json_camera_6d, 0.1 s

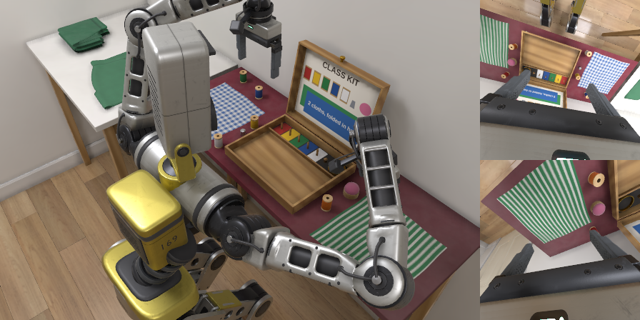R 324 67 971, 30 60 74, -35 -65 67, 110. L 45 -244 1042, 3 71 70, -66 -52 55, 110. Base. Camera 934, -3 -71 -70
{"right": {"position": [0.324, 0.067, 0.971], "rotation": [-0.885, 0.465, -0.013, -0.353, -0.653, 0.670], "gripper": 0.110}, "left": {"position": [0.045, -0.244, 1.042], "rotation": [-0.752, 0.479, -0.453, -0.659, -0.517, 0.547], "gripper": 0.110}, "base": [0.000, 0.000, 0.000]}

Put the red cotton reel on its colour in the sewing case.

{"right": {"position": [0.334, 0.062, 0.993], "rotation": [-0.878, 0.477, -0.037, -0.377, -0.643, 0.666], "gripper": 0.070}, "left": {"position": [0.039, -0.244, 1.064], "rotation": [-0.739, 0.500, -0.450, -0.672, -0.509, 0.538], "gripper": 0.070}, "base": [0.000, 0.000, 0.000]}
